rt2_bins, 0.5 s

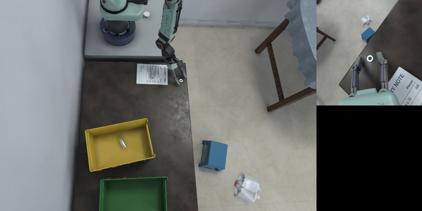R 253 295 20, 46 48 -74, 72 -69 0, 36. Camera 654 98 878, -30 10 -95, 4 100 9

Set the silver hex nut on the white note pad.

0 128 128 128 128 128 128 255
